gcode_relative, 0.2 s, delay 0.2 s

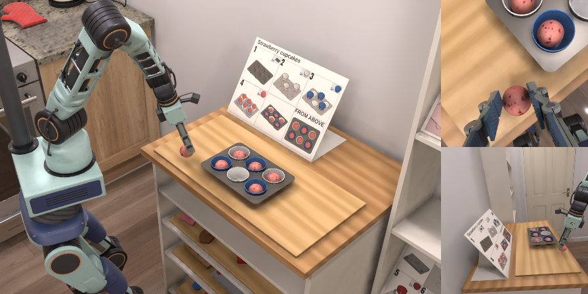R 409 24 87, 28 -4 -96, -15 -99 0, 41. Camera -115 -1353 1180, 34 72 -60, 90 -43 -1

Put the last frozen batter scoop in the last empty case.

G91 G1 X23.3 Y-38.3 Z2.0 A0.0 B0.1 C-0.8 S37.8
